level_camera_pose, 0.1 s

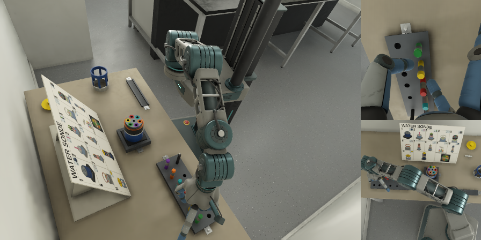R 167 740 270, 0 100 1, -93 0 37, 42, tips 0 -30 157, 124 0 138, 0 30 157, -124 0 138. Camera 819, 13 76 64, 99 -16 0
R542685318500600501407500537042t500500500i500500500m500500500r500500500

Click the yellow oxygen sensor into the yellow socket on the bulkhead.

R542685318500600501407500537034t500505500m500496500
